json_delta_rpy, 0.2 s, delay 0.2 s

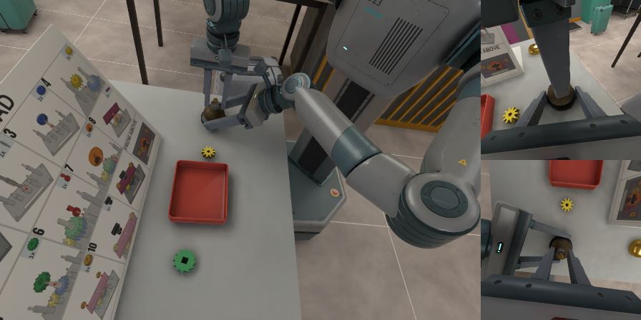R 478 -216 69, 0 0 -100, 65 -76 1, 33. L 478 -216 17, 34 -68 -64, -89 -45 0, 73. Base. Camera 856 138 553, -50 -30 -81, -69 71 16

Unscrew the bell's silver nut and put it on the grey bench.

{"right": {"rotation": {"roll": 0.0, "pitch": 0.0, "yaw": -23.9}}, "left": {"grip": 0.49}}
